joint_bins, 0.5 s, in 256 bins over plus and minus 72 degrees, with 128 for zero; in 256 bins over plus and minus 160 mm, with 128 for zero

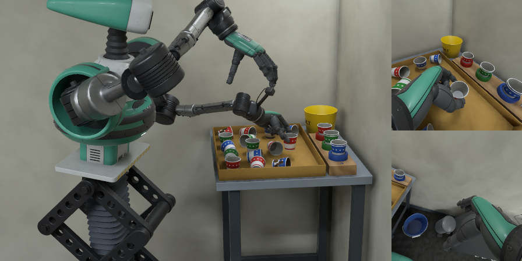R joints 121 28 -77 110 -98 100 -101, 431 -6 388, 0 0 -100, 100 0 0, 96, tips 15 -12 123, 21 106 124, 4 106 125, -13 107 122, -28 104 102. L joints -8 45 5 125 0 -79 118, 478 423 83, 65 -7 -76, -10 -100 1, 26, tips 15 -18 124, 15 -74 126, 6 -44 67, -10 -41 59, -21 -41 53. Torso joints 251. Base. Camera 719 -1469 748, -28 91 -32, 96 28 -4

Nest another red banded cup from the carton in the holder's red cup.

128 128 128 128 128 128 128 255 128 128 128 128 128 128 128 128 128 128 128 128 128 128 128 163 133 124 99 139 124 119 26 129 130 128 128 127 128 128 128 128 128 128 129 128 128 128 128 128 128 128
